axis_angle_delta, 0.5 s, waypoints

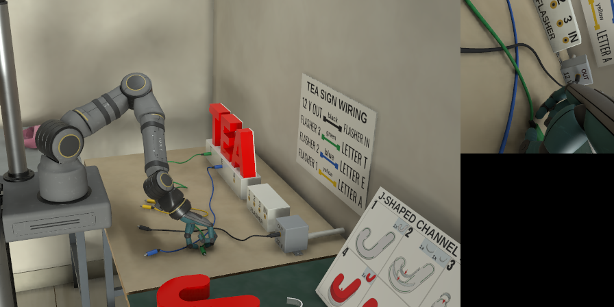R 396 -234 4, -2 -35 -94, 100 -4 0, 9, tips 15 24 91, 15 55 92, 5 36 62. Base. Camera -7 -1552 839, 32 87 -37, 94 -33 2

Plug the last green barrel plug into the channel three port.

position: 0.0 0.0 -0.5; rotation: -0.27 -0.85 0.46 0.1; gripper: 0.3; thumb: 0.0 0.4 0.0; index: 0.1 -0.5 0.0; middle: 0.0 0.0 0.0
base: 0.0 0.0 0.0
